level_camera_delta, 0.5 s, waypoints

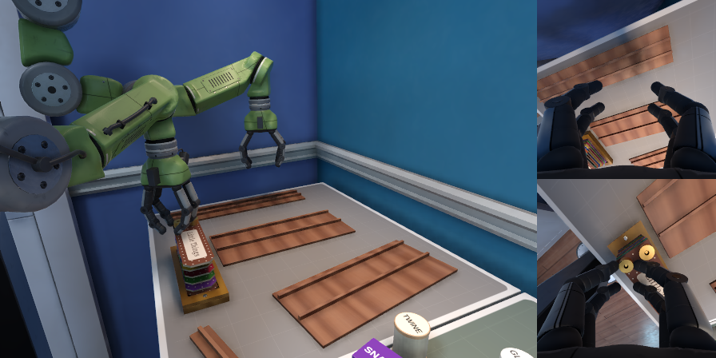R -214 293 622, 0 100 0, 98 0 -22, 19, tips 18 -18 146, 18 17 147, -18 17 146, -18 -17 146. L -28 247 918, 0 100 0, 100 0 -2, 67, tips 18 42 147, 18 -42 146, -18 -42 147, -18 42 147. Base. Camera 386, -2 31 95, 100 5 0

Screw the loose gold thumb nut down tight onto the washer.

R490500506500577499482t500513495i500480491m500481492r500519492 L500500500500498500501t500500500i500500500m500500500r500500499 B500499500
